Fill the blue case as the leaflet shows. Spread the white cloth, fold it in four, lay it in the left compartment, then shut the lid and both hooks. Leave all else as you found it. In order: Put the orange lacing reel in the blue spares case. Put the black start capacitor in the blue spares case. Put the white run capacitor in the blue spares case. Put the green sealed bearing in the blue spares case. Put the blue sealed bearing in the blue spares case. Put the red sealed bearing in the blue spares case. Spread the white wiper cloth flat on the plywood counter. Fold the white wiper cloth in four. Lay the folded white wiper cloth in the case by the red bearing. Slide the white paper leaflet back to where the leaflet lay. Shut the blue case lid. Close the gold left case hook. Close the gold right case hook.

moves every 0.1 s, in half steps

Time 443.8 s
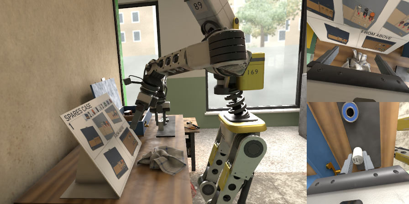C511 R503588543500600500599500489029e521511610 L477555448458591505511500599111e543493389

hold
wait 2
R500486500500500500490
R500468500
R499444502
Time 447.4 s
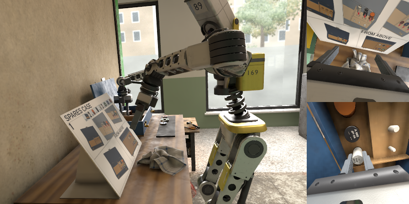C511 R447582590500600500599500489028e516512603 L477555448458591505511500599111e543494389

R500510500
R500510500
R500510500
R500512500
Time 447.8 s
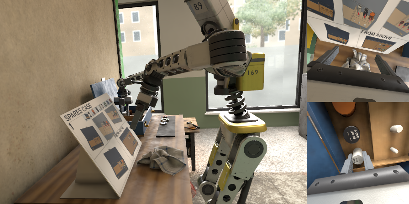C511 R447584590500600500599500489028e516513602 L477555448458591505511500599111e543494389

R500512500
R500510500
R500510500
R500510500
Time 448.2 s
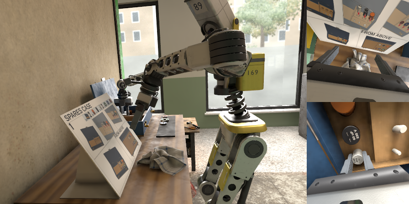C511 R447587590500600500599500489028e516514601 L477555448458591505511500599111e543494389

R500506500
hold
hold
R500500500500500500511
hold
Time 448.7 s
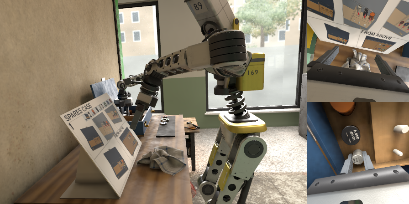C511 R447587590500600500599500489038e516515601 L477555448458591505511500599111e543494389

hold
hold
R500494500
R500484500
R503462499
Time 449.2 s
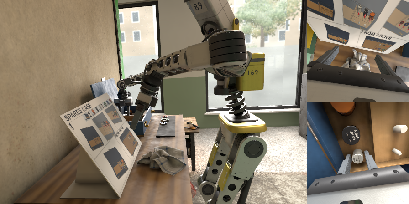C511 R447586590500600500599500489039e516514602 L477555448458591505511500599111e543494389

R507438499
R522430498
R545438498
R572458494501500498537
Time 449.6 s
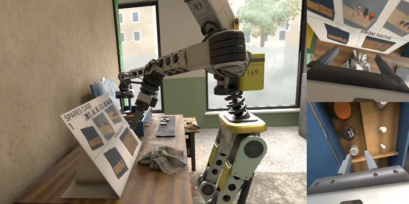C511 R452573589499600500599501489039e520506610 L477555448458591505511500599111e543494389

R593480493
R605492492
R608496492e571488562
R609498490498500499500e567486552
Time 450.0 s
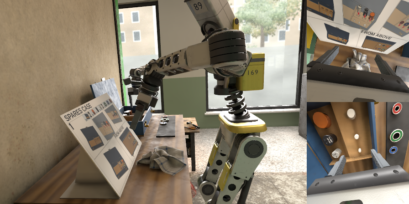C511 R473569588499600501599501489076e534503625 L477555448458591505511500599111e543493389

R607502489e569496548
R604514490e565506539
R598530493
R591546493
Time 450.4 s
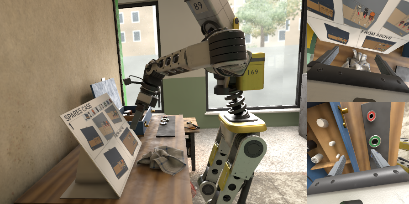C511 R495572586499600500599501489076e548503634 L477555448458591505511500599111e543493389

R585554492
R570550493
R549536495
R527522497
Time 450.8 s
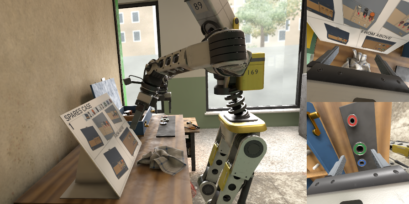C511 R510582585500600500599500489076e556507637 L477555448458591505511500599111e543493389

hold
R502502501
hold
hold
R500512500
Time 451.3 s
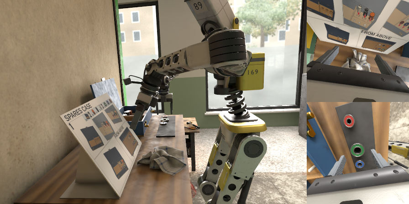C511 R511583585500600500599500489076e557507637 L477555448458591505511500599111e543493389

R499528502
R499544502
R498552499
R500542500
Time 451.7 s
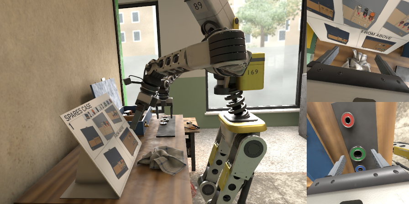C511 R511592585500600500599500489076e555510636 L477555448458591505511500599111e543493389

R500526500
R500512500
hold
hold
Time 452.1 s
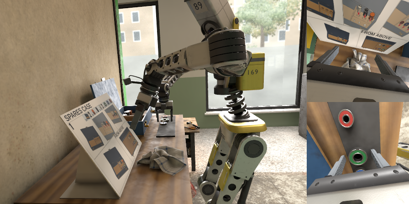C511 R511595585500600500599500489076e554511636 L477555448458591505511500599111e543493389

R500498500500500500468
hold
hold
hold
hold
R500500500
R500500500500500500490
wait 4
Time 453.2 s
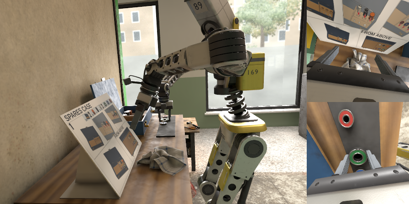C511 R511595585500600500599500489051e554511636 L477555448458591505511500599111e543493389

R500486500
R500468500e505484503
R500444500e514476508
R496426503e515476506
